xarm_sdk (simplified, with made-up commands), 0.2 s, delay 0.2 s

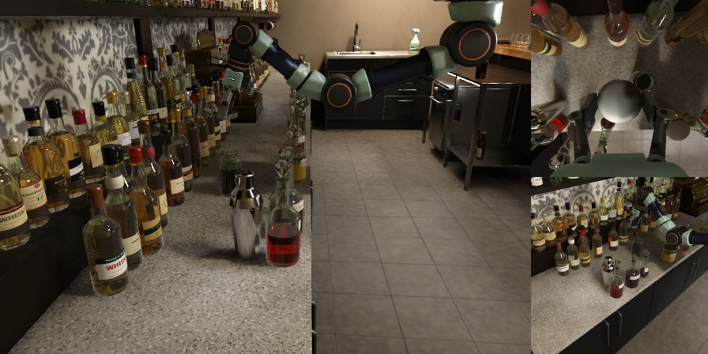R 664 4 299, 31 0 -95, 1 -100 0, 69. Base. Camera 406 1193 560, 11 -93 -36, -99 -11 -2
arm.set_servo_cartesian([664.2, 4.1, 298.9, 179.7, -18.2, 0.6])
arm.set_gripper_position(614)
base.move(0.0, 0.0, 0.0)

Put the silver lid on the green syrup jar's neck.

arm.set_servo_cartesian([664.1, 4.7, 298.9, 179.7, -18.2, 0.6])
arm.set_gripper_position(527)
base.move(0.0, -77.2, 0.0)
